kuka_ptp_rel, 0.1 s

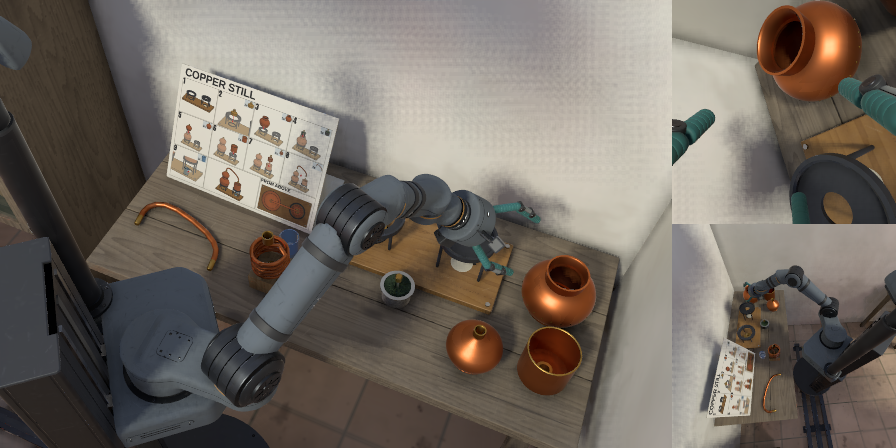R joints 37 -65 49 82 -79 25 -66, 788 102 915, 72 -3 -69, -36 -87 -34, 124. Torso joints 708. Base. Camera 171 -600 2121, 18 57 -80, 95 -30 1

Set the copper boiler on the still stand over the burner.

PTP_REL {A1 0.62, A2 0.86, A3 2.73, A4 -3.75, A5 -2.41, A6 0.62, A7 1.63}
GRIP(127.9)
